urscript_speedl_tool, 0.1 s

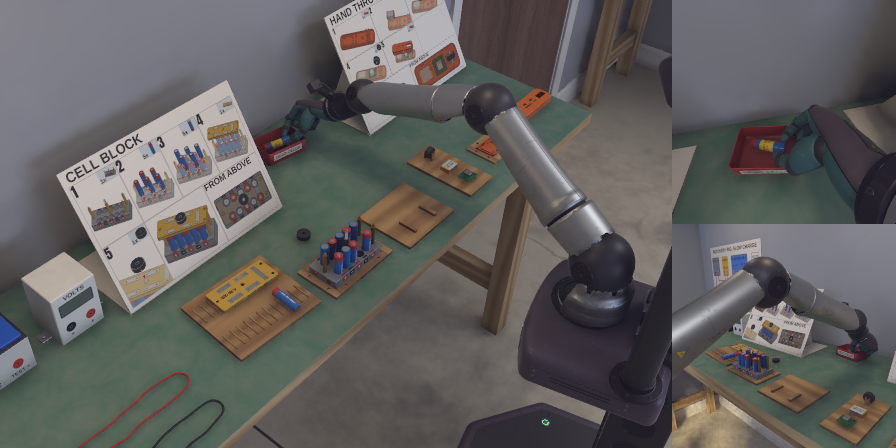R -92 1202 1617, -57 79 -22, -36 0 93, 8, tips 15 31 124, 15 64 125, 7 45 63, -10 43 56, -22 42 51. Base. Camera 1235, 1 68 74, 100 -2 0

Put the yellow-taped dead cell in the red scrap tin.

speedl(in_tool([0.002, -0.002, -0.004, 0.00, 0.00, 0.00]), a=5)
rq_move(229)
set_thumb([-0.001, -0.012, 0.000])
set_index([0.000, 0.000, 0.000])
set_middle([0.000, -0.005, 0.015])
set_ring([0.001, -0.011, 0.011])
set_little([-0.001, -0.005, 0.010])
set_base([0.000, 0.000, 0.00])
